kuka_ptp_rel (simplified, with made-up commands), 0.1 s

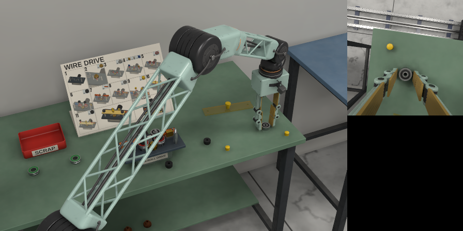R joints 63 52 67 0 61 116, 464 -869 30, 0 0 -100, -1 100 0, 49. Torso joints 9. Base. Camera -893 1 1298, 75 -26 -61, -36 -93 -4

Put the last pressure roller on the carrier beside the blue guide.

GRIP(8.6)
